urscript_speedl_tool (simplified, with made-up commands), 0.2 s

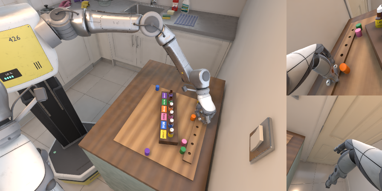R -189 373 79, 0 100 0, 64 0 -77, 104, tips 9 -10 133, 25 112 135, 7 113 135, -11 113 131. L 310 671 456, 1 100 -3, -39 3 92, 10, tips 17 -32 122, 18 -70 124, 7 -47 80, -11 -44 71. Base. Camera 699, 0 73 68, 100 0 0

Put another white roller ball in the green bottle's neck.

right: speedl(in_tool([0.000, 0.000, 0.000, 0.00, 0.00, 0.00]), a=5)
right: rq_move(0)
right: set_thumb([0.000, 0.000, 0.000])
right: set_index([0.000, 0.000, 0.000])
right: set_middle([0.000, 0.000, 0.000])
right: set_ring([0.000, 0.000, 0.000])
left: speedl(in_tool([-0.001, 0.002, 0.020, 0.00, 0.00, 0.00]), a=5)
left: rq_move(246)
left: set_thumb([0.002, -0.015, 0.000])
left: set_index([0.003, 0.015, 0.000])
left: set_middle([0.000, 0.000, 0.000])
left: set_ring([0.000, 0.000, 0.000])
set_base([0.000, 0.000, 0.00])
